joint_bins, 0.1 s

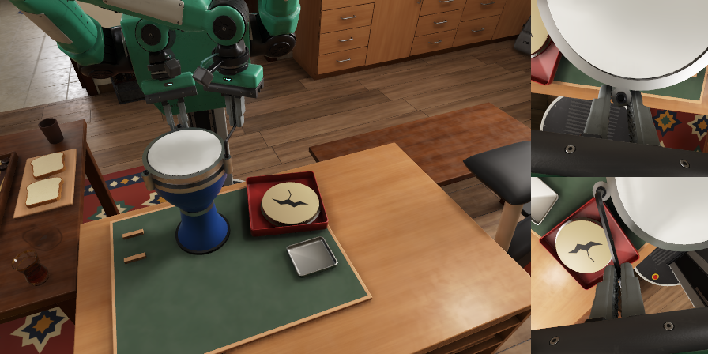R joints 136 6 -113 98 -44 73 105, 463 80 323, -1 -1 -100, -52 -86 2, 5. L joints 150 -1 -116 120 -60 54 -75, 386 -46 271, 34 3 -94, 7 -100 -1, 17. Torso joints 564. Base. Camera 1113 7 753, -72 14 -68, 23 97 -4

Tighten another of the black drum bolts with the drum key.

129 126 126 126 130 127 136 0 128 128 128 128 128 128 128 0 128 128 128 128
